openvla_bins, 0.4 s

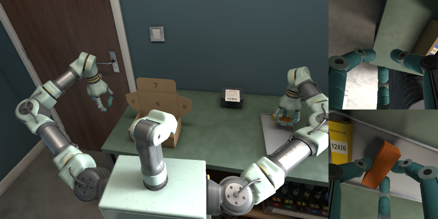R 576 55 1004, 9 79 61, -42 58 -70, 27, tips 0 -26 146, 15 12 145, -15 11 145. L -292 -17 1027, 14 74 66, 82 -46 34, 26, tips 0 21 146, 18 -11 147, -18 -10 147. Base. Camera 1580, -9 -79 -61

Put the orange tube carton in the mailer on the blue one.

73 108 102 128 124 126 21 128 128 128 128 128 128 128 128 128 128 128 128 128 128 128 46 128 128 128 128 128 128 128 128 128 128 128 128
